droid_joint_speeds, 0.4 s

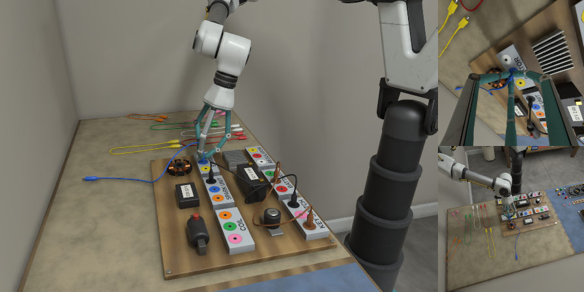R joints 79 79 -105 126 -125 66 135, 389 -336 43, 28 -9 -96, -17 98 -14, 6, tips 0 -9 199, 8 6 200, -9 5 199. Torso joints 466. Base. Camera 785 384 474, -48 -76 -44, -85 53 0

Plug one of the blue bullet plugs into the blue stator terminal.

[-0.03, -0.01, -0.01, -0.02, -0.03, -0.03, 0.01, 0.91, 0.000, 0.000, 0.000, 0.000, 0.000, 0.000, 0.000, 0.000, 0.000, 0.000, 0.000, 0.000, 0.000]
